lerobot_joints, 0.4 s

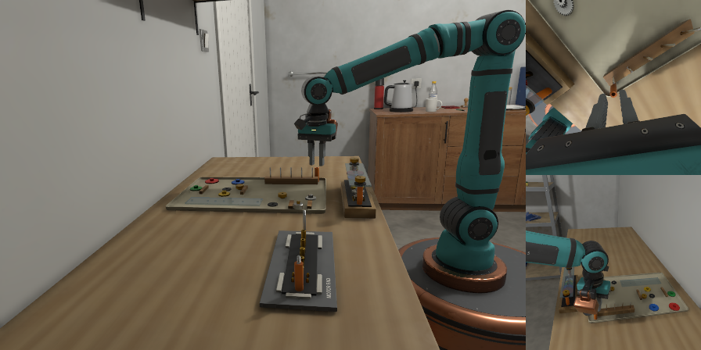R joints 6 -6 115 0 71 122, 574 -50 872, 0 0 -100, 79 -61 0, 22. Camera 871 1058 1160, -10 -96 -27, -99 12 -5
{"j1.pos": 5.5, "j2.pos": -6.1, "j3.pos": 115.4, "j4.pos": -0.2, "j5.pos": 70.7, "j6.pos": 122.0, "grip.pos": 20}

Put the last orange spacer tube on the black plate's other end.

{"j1.pos": 5.5, "j2.pos": -5.4, "j3.pos": 117.4, "j4.pos": -0.2, "j5.pos": 68.0, "j6.pos": 122.0, "grip.pos": 20}
